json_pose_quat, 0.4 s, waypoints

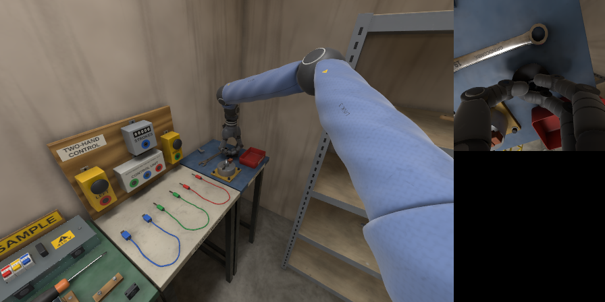R 987 -252 26, -1 0 -100, 24 -97 0, 0, tips 0 -13 159, 15 17 162, -15 2 158. Base. Head -13 31. Camera 146 -26 583, 83 -20 -53, -23 -97 0
{"arm": {"position": [0.987, -0.252, 0.026], "rotation": [0.001, 0.993, 0.121, -0.006], "gripper": 0.000, "thumb": [0.000, -0.013, 0.159], "index": [0.015, 0.017, 0.162], "middle": [-0.015, 0.002, 0.158]}, "base": [0.000, 0.000, 0.000], "head": [-0.235, 0.548]}

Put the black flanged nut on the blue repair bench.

{"arm": {"position": [0.987, -0.252, 0.011], "rotation": [0.003, 0.993, 0.122, -0.002], "thumb": [0.000, 0.004, 0.147], "index": [0.015, -0.006, 0.145], "middle": [-0.015, 0.004, 0.162]}, "head": [-0.233, 0.545]}
